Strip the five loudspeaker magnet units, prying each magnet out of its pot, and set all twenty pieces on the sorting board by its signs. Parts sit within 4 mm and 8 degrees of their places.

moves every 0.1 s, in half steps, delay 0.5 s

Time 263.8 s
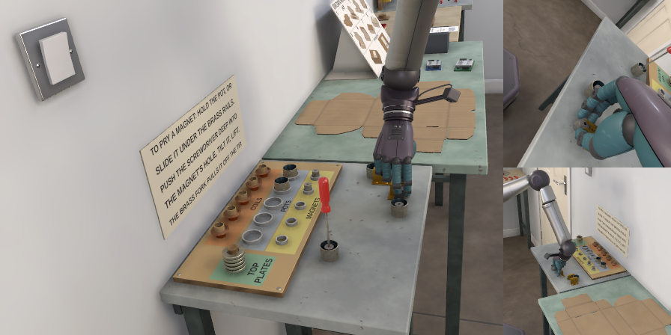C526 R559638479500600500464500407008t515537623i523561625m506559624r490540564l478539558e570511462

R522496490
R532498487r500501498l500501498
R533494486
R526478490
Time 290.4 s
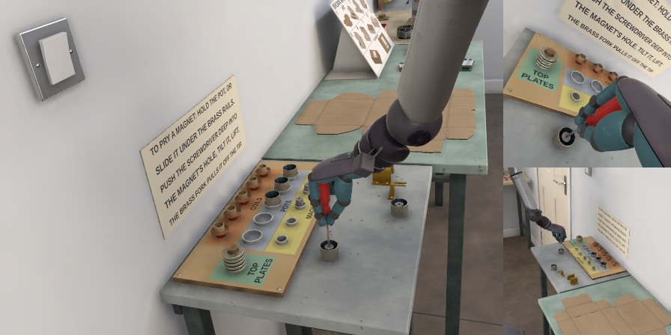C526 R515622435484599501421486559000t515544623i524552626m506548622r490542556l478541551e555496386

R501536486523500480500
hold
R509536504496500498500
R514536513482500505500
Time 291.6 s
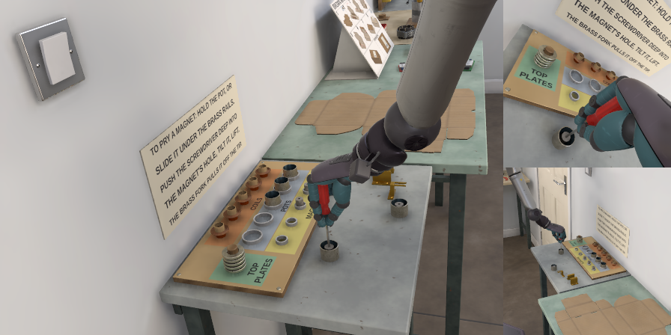C526 R514622434487599507421486559000t515544623i524553626m506548622r490543556l478541551e556498378

R504440507499498498500
R527430535498496501500t502516492i497488495m500497498e536432544
R558442566499492503500t502514494i497489496m500498499e524440578
R581468594500490500500t502516493i497488495m500497498
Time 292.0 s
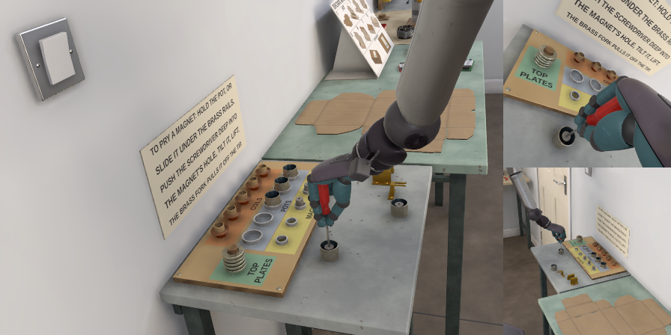C526 R514622434488599506421487559000t515544623i524553626m506548622r490543556l478541551e556497378

R592486604500488500500t502519492i497487495m500495498
R595496607498486501500t502520491i496485494m499495497
R595498607498486501500m499494497
R596500608499486503500e500506629
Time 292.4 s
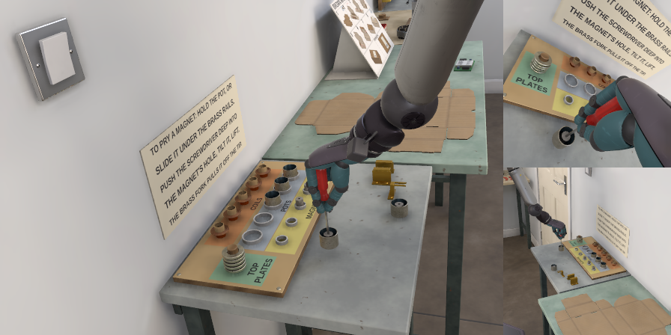C526 R517613438489599506419487558000t515544623i524553626m506549622r490543556l478541551e561488384

R596500608499486503500e503514623
R596500608498486501500
R596500608498486501500
R596498608500486500500
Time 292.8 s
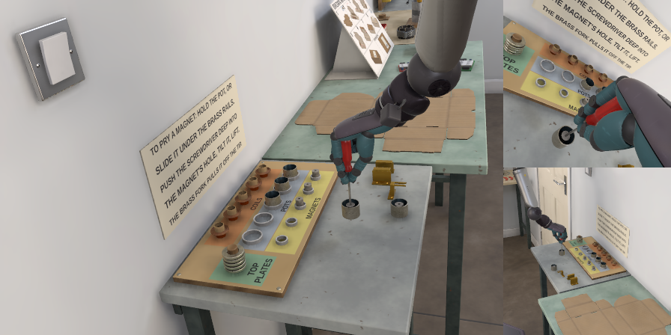C526 R531611455488599505415487552000t515544623i523553626m505548622r490543556l478541551e561484405

R598500607500488500500e525530612
R596500608500488500500e527534607
R591506602498488501500e525542603
R568528579
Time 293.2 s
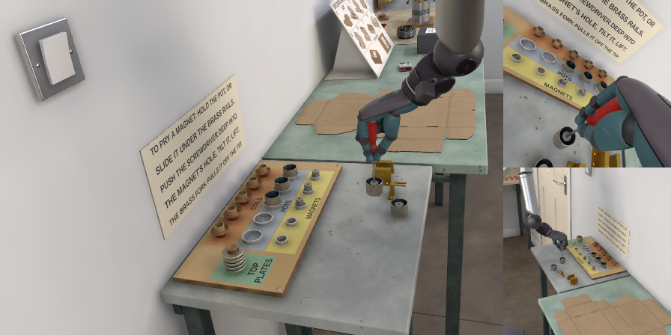C526 R544611470487599504412487546000t515544623i523553626m505548622r490543556l478541551e562486419

R541552548500494500500
R515562522
R500554509
R498534504
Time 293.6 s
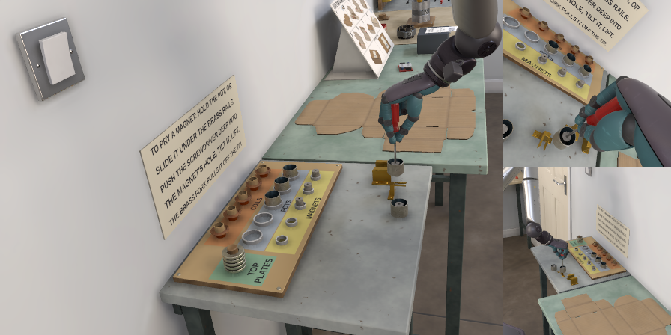C526 R561612490486599503409487539000t515544623i523553626m505548622r490543556l478541551e567491442

R498516501501500502500
hold
hold
hold
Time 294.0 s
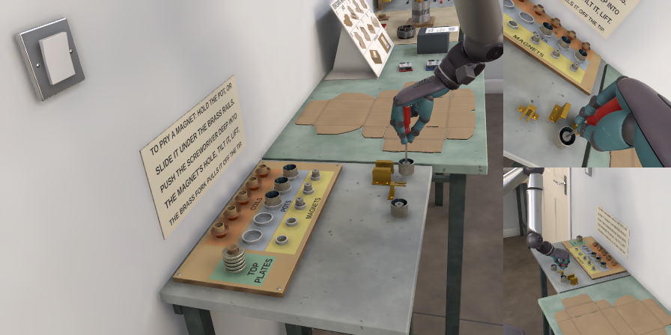C526 R565620496487599502408487536000t515544623i523553626m505548622r490543556l478541551e567500452

R493502500
R487500501
R475500505
R466500508
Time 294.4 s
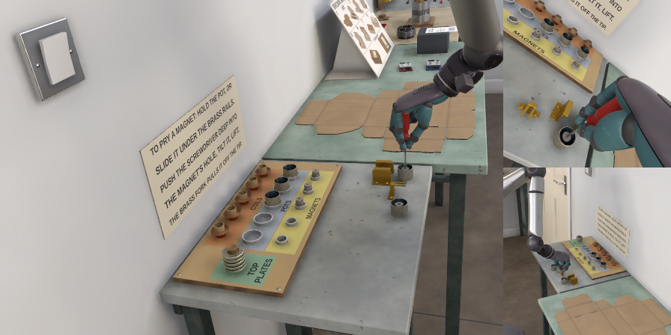C526 R565622496486599502408486536000t515544623i523553626m505548622r490543556l478541551e567502453

R460500511
R460500514
R460500514
R462500515
R473500509
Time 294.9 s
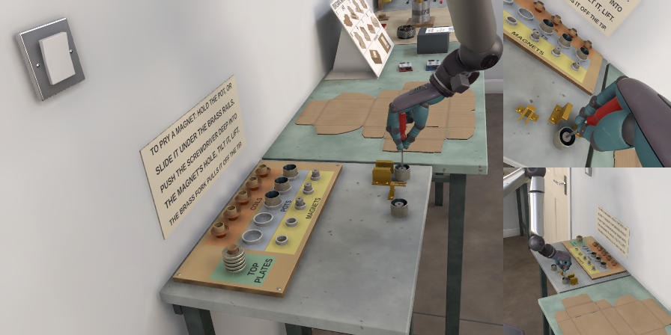C526 R563622497486599502408486536000t515544623i523553626m505548622r490543556l478541551e566502452

hold
hold
hold
hold
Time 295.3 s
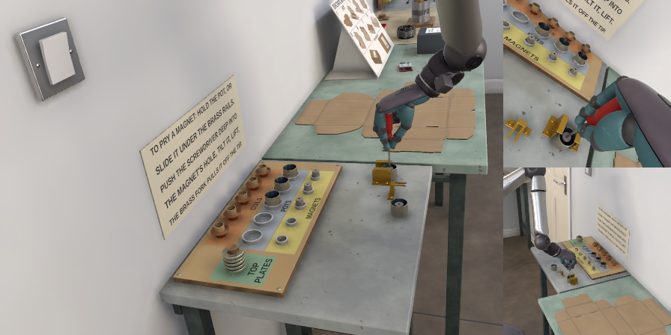C526 R555622500486599502408486536000t515544623i523553626m505548622r490543556l478541551e565501450

R503510501499500498500
R505520501498500497500e491520505
R507526500e490526506
R509532500496500498500
R511534503488500500500
R511534507481500504500
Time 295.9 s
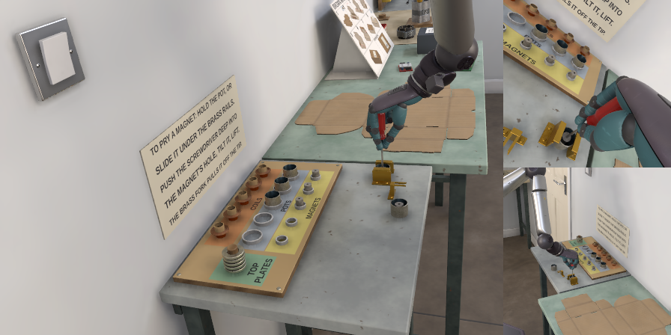C526 R553622500486599502408486536000t515544623i523553626m505548622r490543556l478541551e564502450

R512536509477500504500
R511536507477500504500
hold
hold
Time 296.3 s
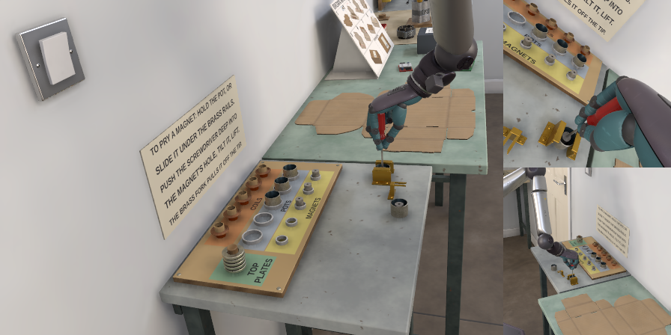C526 R553622500486599502408487536000t515544623i523553626m505547622r490543556l478541551e564503450

R502534492501500495500
R500534484513500490500
R497534479523500487500
R499534478528500484500
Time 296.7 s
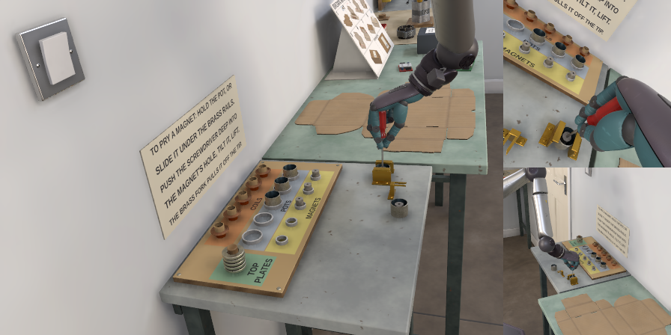C526 R554622502482598492408486537000t515544623i523553626m505547622r490543556l478541551e567505456

R499534478530500483500
R500534479530500483500
R503534485523500487500
R503534489515500489500
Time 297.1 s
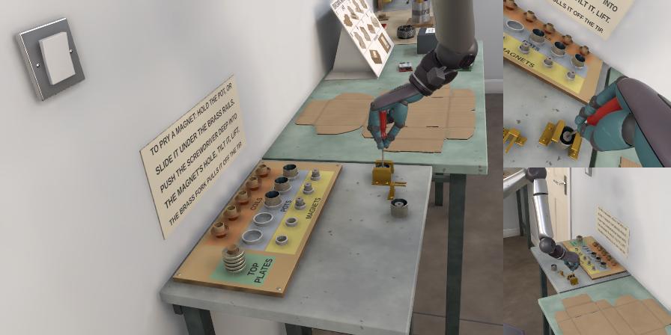C526 R554622502483598495408486537000t515544623i523553626m505547622r490543556l478541551e565504453

R506532499501500495500
R508532507490500499500
R511532512480500502500
R512532514475500505500
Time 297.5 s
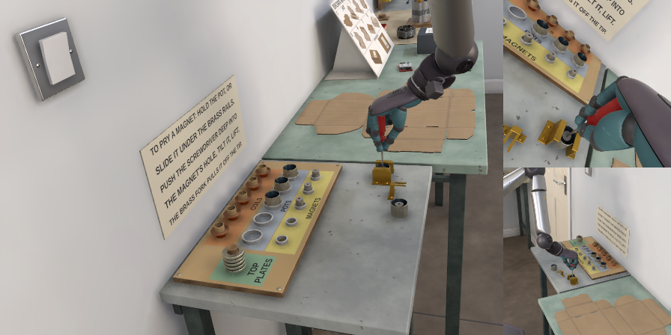C526 R553623499489599510407486535000t515544623i523553626m505547622r490543556l478541551e561502446

R512532509479500503500
R510532506
hold
hold
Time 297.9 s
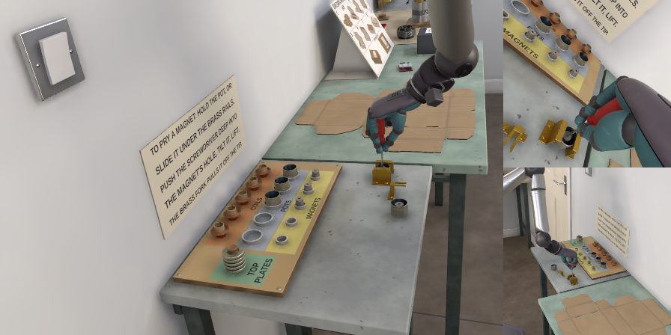C526 R553623499489599511407486535000t515544623i523553626m505547622r490543556l478541551e562502447

hold
R504520495502500496500
R503512494508500498500
R508510491512500509500
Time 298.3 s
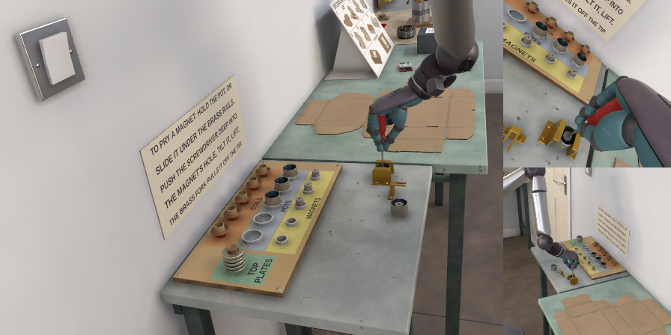C526 R554622501486599502408486536000t515544623i523553626m505547622r490543556l478541551e565503451

R516508488515500522500
R527510487514500533500
R532510487516500539500e519554561
R535510485517500541500
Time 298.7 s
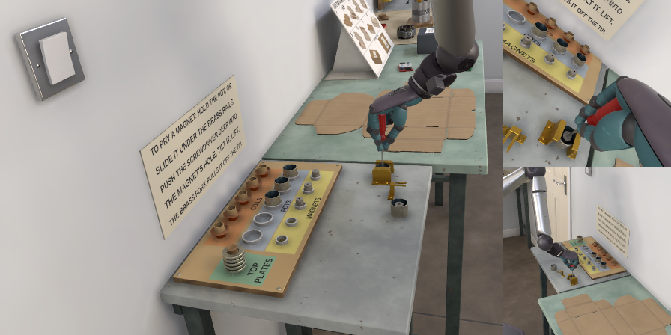C526 R554622501486599503408486536000t515544623i523553626m505548622r490543556l478541551e565502451

R533510486517500541500
R527506487513500532500
R518500492
R507492496
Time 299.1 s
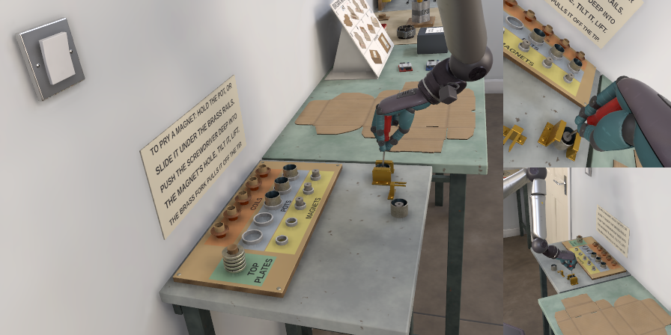C526 R556623499472595510411470534000t515544623i523553626m505548622r490543556l478541551e567506456

R502486499500500500500
R492480502496500493500
R487474505494500485500
R479470507492500477500
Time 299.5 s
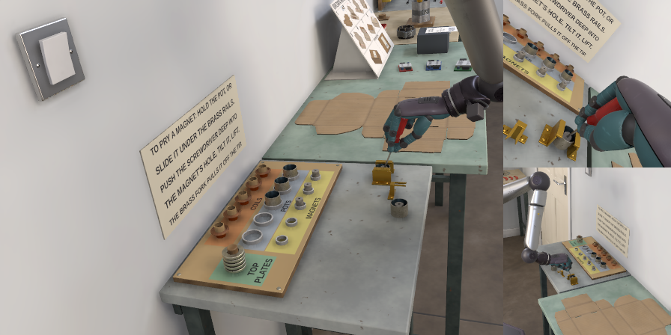C526 R560623498456588517418452532000t515544623i523553626m505548622r490543556l478541551e570514465

R473472509490500471500
R469472511488500468500
R468472512487500466500
R469474511487502466500
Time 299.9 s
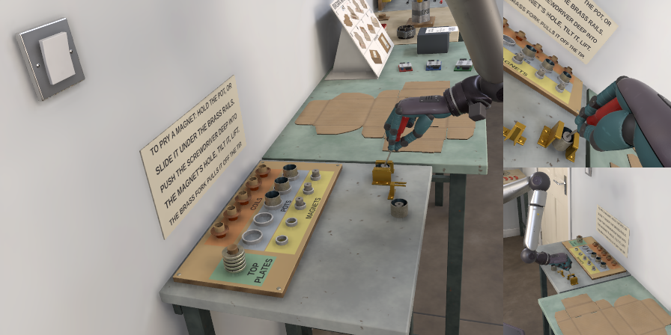C526 R559621498458589516417455532000t515544623i523553626m505548622r490543556l478541551e570511462

R474474510489502469500
R483474507493502479500
R491474505
R498482501
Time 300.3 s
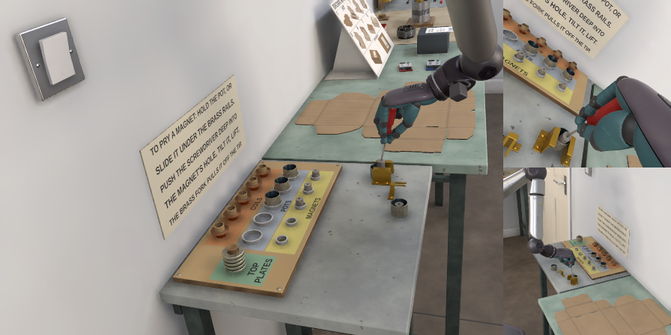C526 R555617499473596510411471534000t515544623i523553626m505548622r490543556l478541551e567501452

R502490499
hold
R502498499
hold
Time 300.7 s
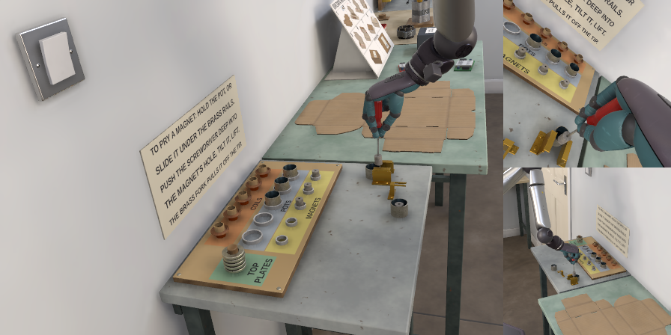C526 R551613501487599505408486536000t515544623i523553626m505548622r490543556l478541551e566494445

hold
R517500474
R533502444499498503500e498494488
R552504413
R562508395498500504500
R566514389498500504500
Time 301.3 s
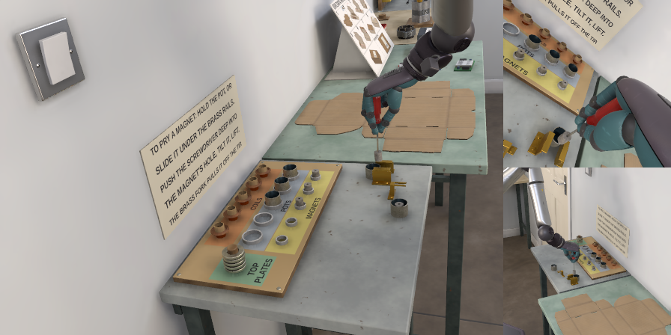C526 R551612501487599505408486536000t515544623i523553626m505548622r490543556l478541551e567493444

R561522396
R542540425499500503500
R522554458
R501550486
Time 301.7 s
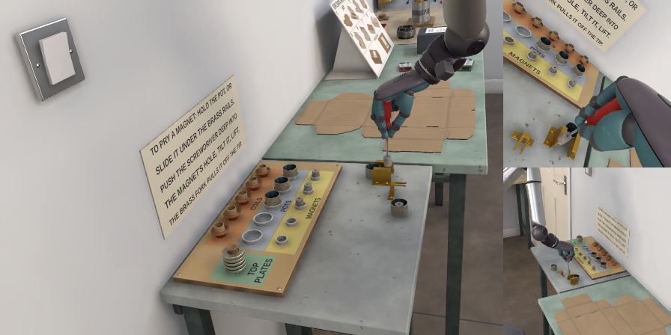C526 R558613490486599505408485536000t515544623i523553626m505548622r490543556l478541551e567492442

R488532500
R481512506t501513495i499489496m500498499
R479502507e490506490
R485504506
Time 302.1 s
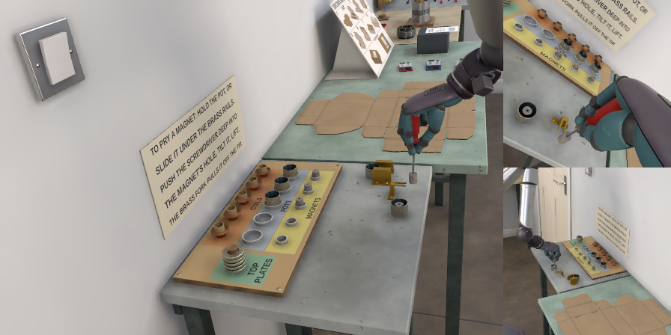C526 R565618476484599504408484536000t515544623i523553626m505548622r490543556l478541551e565495444

R493508504t501510496i497493497
Rt500503498i499498499m500499499
R500504500t500499500i500502500m500501500
Rt500497500i500504500m500503500
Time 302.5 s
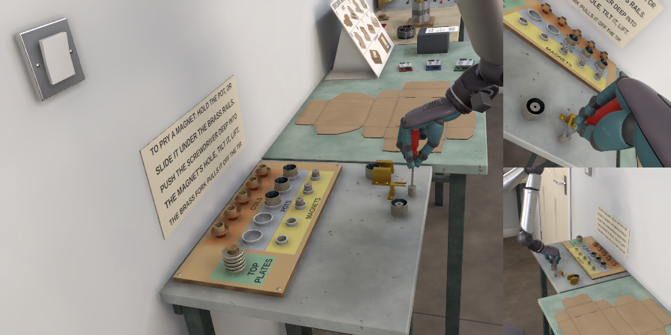C526 R563622477484599504408484536000t516544623i525552626m505549623r490543556l478541551e563499445

Rt500495500i500506500m500505500
Rt500481500i500520500m500520501r500498504l500500503
Rt500484501i500515500m501524502l500499503
Ri499510500m501520502r500498507l501498506
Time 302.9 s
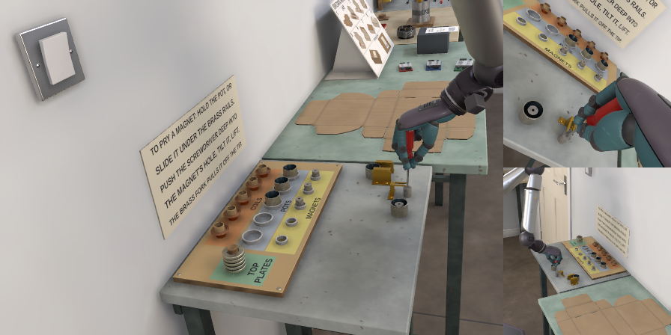C526 R561623477484599504408484536000t516543623i525552626m505549623r490543556l478541551e562500445

Rm501505501r500500504l500499504
Rm500498501r500500502l500500503
R502500499m500496501r500500502l500500502
R498486501500500491500r500500502
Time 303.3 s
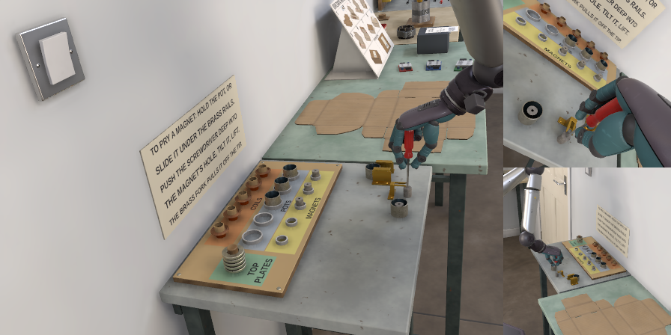C526 R561623477484599504408484536023t516529624i525568626m505566624r490542559l478541553e562500445

R495470503502500483500t499500500m500499500
R491458505502500476500r500500502l501500501
R491456505503500477500
R493468504502500483500
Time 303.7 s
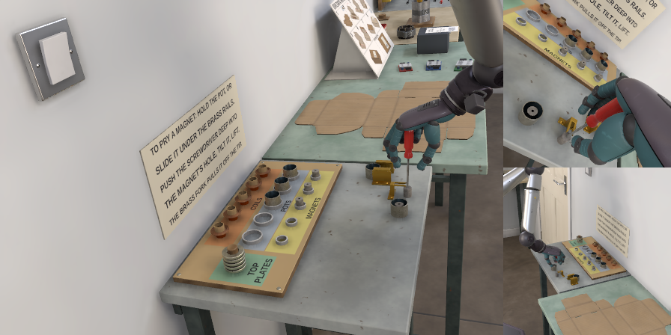C526 R561623477484599504408483536030t516525624i524570626m506571625r490541563l478540557e562500445

R498482504r500499501l500499501
hold
hold
hold
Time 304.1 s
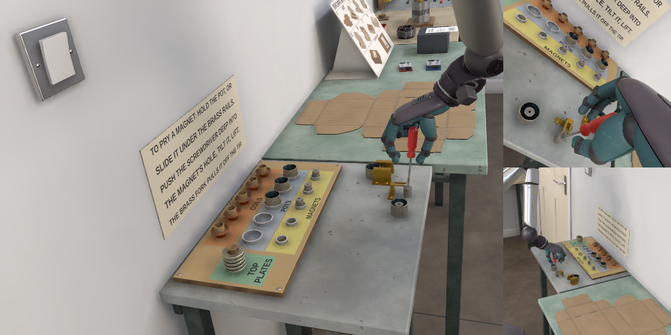C526 R560618478494600505407493536030t515525624i524570626m506569625r490541565l479540559e563492437

R507500496505500504500
R510500494507500508500
R513502490508500509500
R512502493508502509500
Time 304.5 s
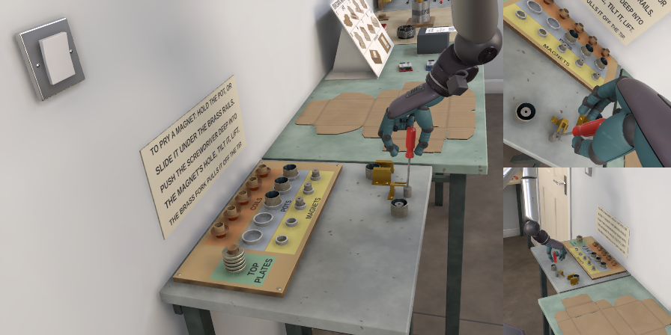C526 R560616478499600505407497536030t515525624i524570626m506569625r490540566l478539560e564488434

R510502494
hold
hold
Rt500505500i500493500m500495500
hold
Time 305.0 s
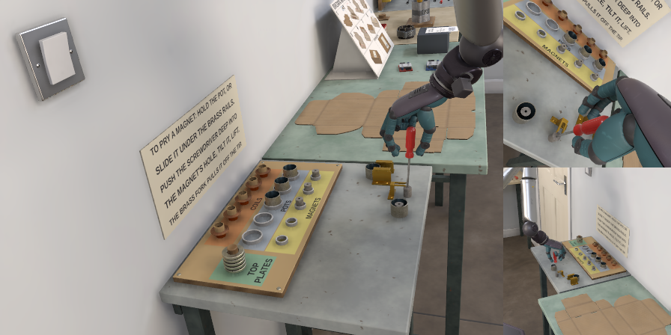C526 R561616478495600509407492536030t515525624i524570626m506569625r490540566l478539560e564490435

Rt500505500i500493499m500495500
Rt500504500i500493499m500495500
Rt500504500i500494500m500495500
Rt500504500m500495500
